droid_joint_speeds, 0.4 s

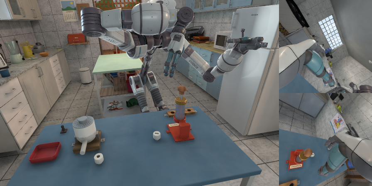R joints 150 50 -107 119 82 -113 111, 632 -271 1160, -14 -10 -99, 59 -80 0, 100, tips 21 -2 153, 34 119 155, 9 118 155. L joints 62 32 -10 115 83 -40 69, 738 104 1262, 1 -99 17, -100 -2 -8, 119, tips 21 14 152, 30 -130 154, 6 -130 154. Torso joints 419. Camera 1193 -757 1388, -80 42 -44, 49 87 -5

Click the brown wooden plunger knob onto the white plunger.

[0.35, -0.05, -0.30, 0.02, 0.25, -0.05, -0.13, 0.15, 0.000, 0.000, 0.000, 0.000, 0.000, 0.000, 0.000, 0.000, 0.000, 0.00, 0.00, 0.00, 0.00, 0.00, 0.00, 0.00, 0.00, 0.000, 0.000, 0.000, 0.000, 0.000, 0.000, 0.000, 0.000, 0.000, 0.001]
